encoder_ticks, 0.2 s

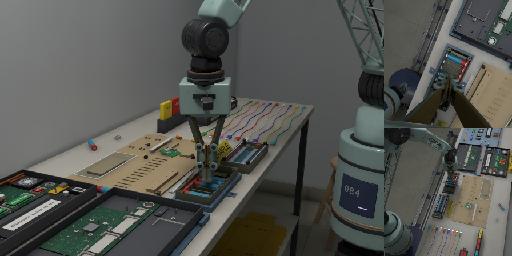R joints 9 32 113 0 39 -52, 696 -103 873, -6 1 -100, 69 -72 -4, 0. Torso joints 15. Base. Camera 1403 696 1299, -61 -74 -28, -78 63 2
2147,2414,3328,2045,2487,1451,0,15,0,0,2048

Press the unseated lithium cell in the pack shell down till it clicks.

2149,2403,3357,2051,2433,1614,0,15,0,0,2048
